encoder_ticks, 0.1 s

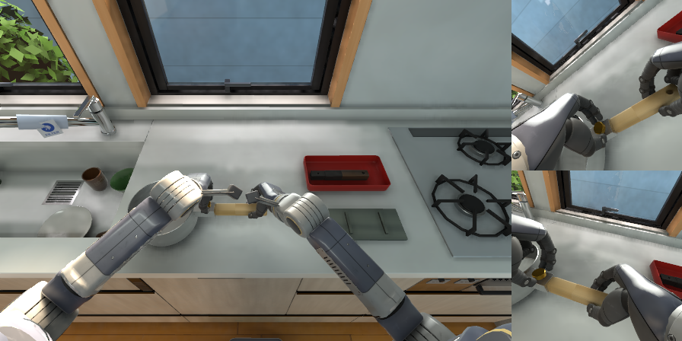R joints 42 21 -79 99 12 -57 54, 478 12 62, 2 48 -87, 100 -3 1, 23, tips 15 28 124, 23 66 125, 6 66 125, -10 43 56, -22 42 51. L joints 50 38 -86 108 11 -83 50, 478 135 90, 0 0 -100, -100 -6 0, 25, tips 15 -27 124, 24 -67 125, 6 -66 125, -10 -40 66, -22 -39 60. Torso joints 665. Base. Camera 110 1 671, 64 0 -77, 0 -100 0
2522,2283,1153,3175,2185,1399,2664,23,15,28,124,23,66,125,6,66,125,-10,43,56,-22,42,51,2616,2477,1069,3278,2172,1109,2611,25,15,-27,124,24,-67,125,6,-66,125,-10,-40,66,-22,-39,60,665,0,0,2048

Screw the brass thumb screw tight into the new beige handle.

2522,2283,1154,3175,2185,1398,2664,8,17,49,117,22,57,123,6,54,120,-10,43,56,-21,42,51,2619,2478,1069,3279,2175,1111,2607,19,15,-29,124,24,-64,125,6,-62,125,-10,-40,66,-21,-39,59,665,0,0,2048
